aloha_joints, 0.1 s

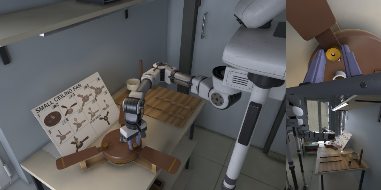R joints 18 87 -87 124 -91 94 -57, 528 279 893, 1 0 -100, 29 96 0, 30. Torso joints 627. Base. Camera 102 836 1624, 46 -69 -55, -84 -54 -2
[0.306, 1.520, -1.519, 2.164, -1.591, 1.646, -0.989, 0.27, 0.627, 0.000, 0.000, 0.000]

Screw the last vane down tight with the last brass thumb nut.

[0.307, 1.531, -1.524, 2.160, -1.579, 1.636, -1.524, 0.27, 0.627, 0.000, 0.000, 0.000]
